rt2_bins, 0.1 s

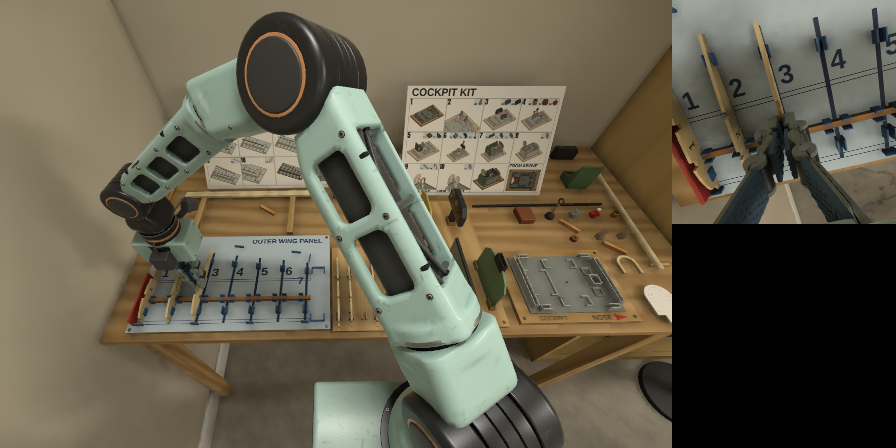R 335 441 911, 0 0 -100, 1 -100 0, 3. Base. Head -1 52. Camera -5 134 1535, 62 -1 -78, -1 -100 0

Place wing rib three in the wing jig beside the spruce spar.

0 128 128 126 128 128 128 255 128 128 128 128 128
